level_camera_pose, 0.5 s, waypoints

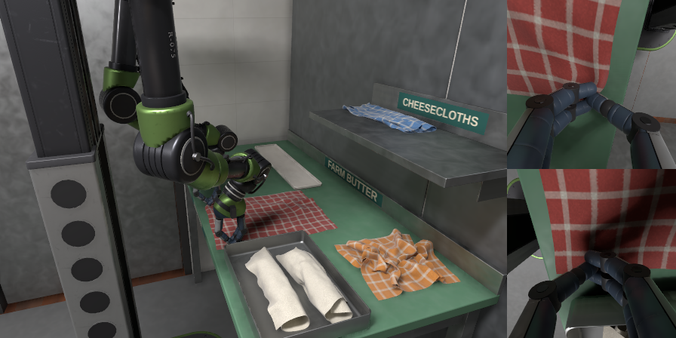R -70 576 838, 0 100 1, 95 0 31, 0, tips 0 -1 144, 12 1 146, -12 1 146. L -166 575 1083, 2 100 0, -95 2 -31, 0, tips 0 3 142, 12 -3 144, -12 -6 145. Base. Camera 1393, 0 39 92, 100 1 0
R482644460500600501595500531000t500500500i500500500m500500500 L458644521502600500405502469000t500500500i500500500m500500500 B500500500

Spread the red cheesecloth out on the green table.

R482641459503600501595496531000t500519489i500484491m500484491 L458643520502600500405502469025t500520504i500482503m500484502
